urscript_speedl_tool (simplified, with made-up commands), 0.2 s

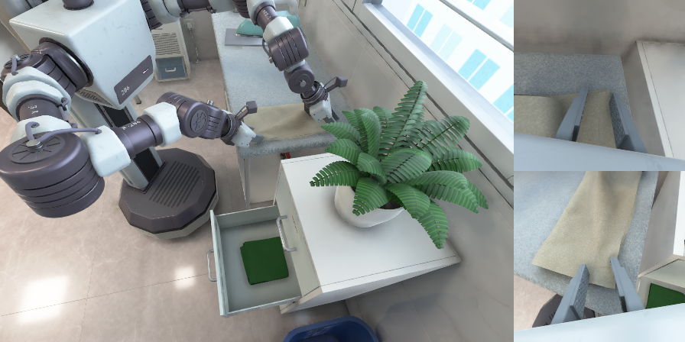R 11 550 504, 54 70 46, 65 0 -76, 36. L 272 551 553, 67 74 -5, -8 1 -100, 36. Camera 962, 2 83 56, 100 -2 0

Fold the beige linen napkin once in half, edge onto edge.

right: speedl(in_tool([0.045, -0.004, -0.047, 0.05, -0.09, -0.10]), a=5)
right: rq_move(166)
left: speedl(in_tool([0.045, -0.010, -0.060, 0.00, 0.00, 0.00]), a=5)
left: rq_move(157)
